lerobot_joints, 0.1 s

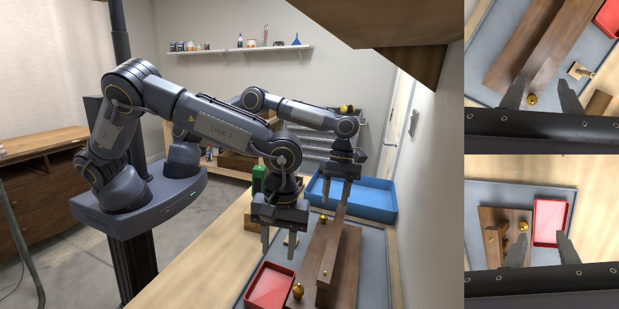R joints -4 49 3 66 -24 68 -84, 600 -182 172, 1 0 -100, -99 -16 -1, 42. L joints -6 67 -9 36 5 78 122, 677 122 157, 0 -29 -96, -87 -48 14, 48. Torso joints 581. Base. Camera 722 -597 542, -46 82 -33, 88 48 -1
{"right_j1.pos": -4.4, "right_j2.pos": 48.7, "right_j3.pos": 2.7, "right_j4.pos": 66.3, "right_j5.pos": -23.9, "right_j6.pos": 68.3, "right_j7.pos": -83.6, "right_grip.pos": 39, "left_j1.pos": -6.5, "left_j2.pos": 66.6, "left_j3.pos": -8.8, "left_j4.pos": 35.7, "left_j5.pos": 4.9, "left_j6.pos": 78.0, "left_j7.pos": 121.7, "left_grip.pos": 44, "t1.pos": 581.4, "forward.pos": 0.0, "left.pos": 0.0, "turn_left.pos": 0.0}

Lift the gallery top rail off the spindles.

{"right_j1.pos": -7.3, "right_j2.pos": 48.8, "right_j3.pos": -2.9, "right_j4.pos": 66.0, "right_j5.pos": -19.1, "right_j6.pos": 67.8, "right_j7.pos": -57.8, "right_grip.pos": 39, "left_j1.pos": -5.1, "left_j2.pos": 69.0, "left_j3.pos": -5.7, "left_j4.pos": 31.4, "left_j5.pos": 5.8, "left_j6.pos": 79.7, "left_j7.pos": 112.8, "left_grip.pos": 44, "t1.pos": 581.4, "forward.pos": 0.1, "left.pos": -0.1, "turn_left.pos": 0.0}
